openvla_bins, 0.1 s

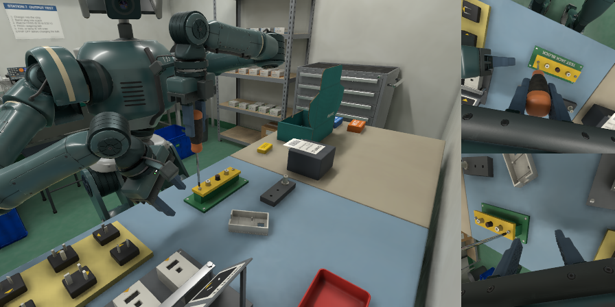R -125 99 558, 35 62 70, -25 78 -57, 56. L -82 -57 583, 0 90 44, 52 -37 77, 29. Base. Camera 413, -1 -90 -43

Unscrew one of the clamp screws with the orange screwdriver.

128 128 128 128 128 128 129 128 128 128 128 161 144 0 128 128 128
